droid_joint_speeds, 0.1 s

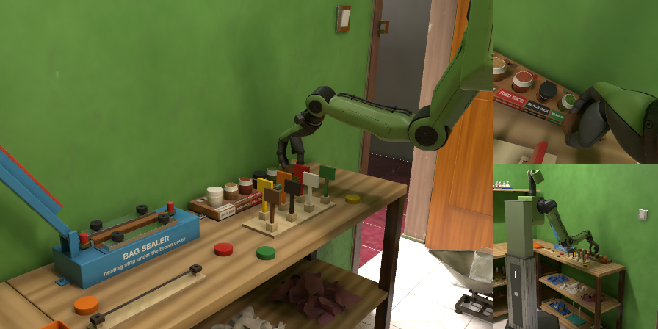R joints 17 15 86 -73 24, 567 -300 888, -7 1 -100, 90 -43 -6, 36, tips 15 20 124, 24 71 125, 7 71 125, -10 42 56. Torso joints 814. Base. Camera 75 961 1320, 43 -85 -30, -89 -46 1

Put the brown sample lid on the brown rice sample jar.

[0.28, -0.34, -0.25, 0.17, -0.53, 0.78, 0.000, 0.000, 0.000, 0.000, 0.000, 0.000, 0.000, 0.000, 0.000, 0.000, 0.000, 0.000, 0.000, 0.000, 0.000, 0.00]
